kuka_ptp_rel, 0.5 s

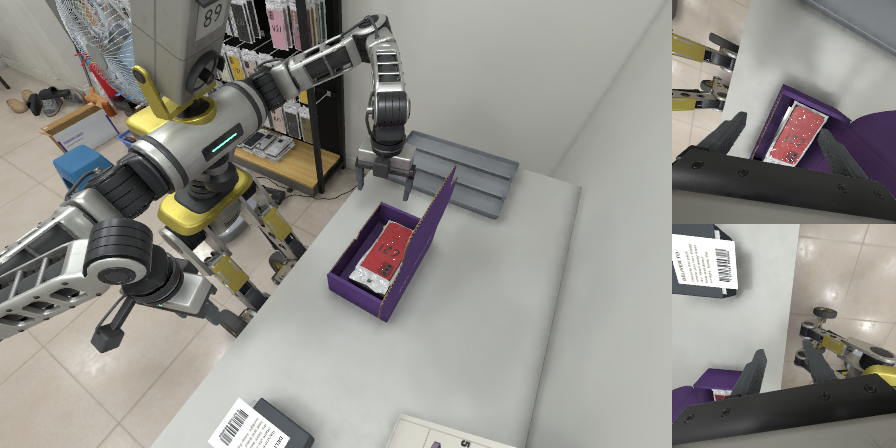R joints 118 75 -92 120 -68 105 -61, 330 -303 201, 0 7 -100, -94 -34 -2, 51. L joints 117 36 -106 99 -69 87 -19, 443 145 162, 1 0 -100, 98 20 1, 99. Torso joints 315. Base. Camera 658 -345 702, -37 50 -78, 84 54 -4

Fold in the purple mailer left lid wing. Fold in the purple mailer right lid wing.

R: PTP_REL {A1 -6.69, A2 -12.33, A3 1.37, A4 -14.78, A5 4.10, A6 -13.77, A7 5.15}
L: PTP_REL {A1 -0.01, A2 10.84, A3 3.78, A4 -7.30, A5 -1.09, A6 1.69, A7 -23.28}
L: GRIP(91.8)
